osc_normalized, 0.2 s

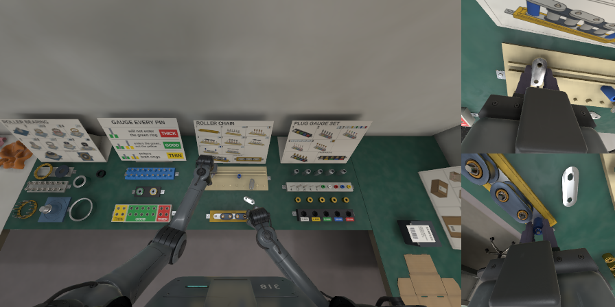R 201 -117 49, 0 0 -100, 87 -50 0, 21. L 450 121 28, 0 0 -100, -3 -100 0, 28. Base. Head 0 69. Camera 216 0 950, 36 0 -93, 0 -100 0

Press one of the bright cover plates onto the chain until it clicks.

[0.000, 0.003, 0.000, 0.000, 0.000, 0.000, 0.70, 0.000, 0.000, 0.000, 0.000, 0.000, 0.000, 1.00, 0.000, 0.000, 0.000, 0.000, 0.000]
